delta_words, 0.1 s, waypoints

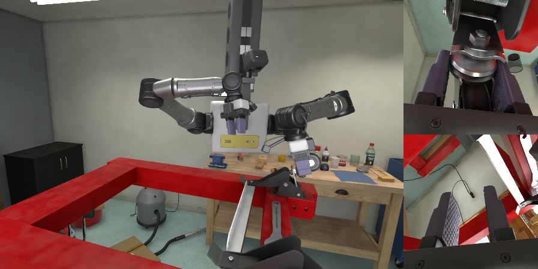R 129 141 791, 9 94 -33, 71 -29 -64, 30. L 338 244 694, 30 95 -10, 31 0 95, 44. Base. Camera 1607, 1 20 98, 100 -3 0

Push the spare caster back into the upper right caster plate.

R right 0 tipaway 0 L left 5 up 1 away 1 tipnear 1 tipright 3 close 10 B500500500
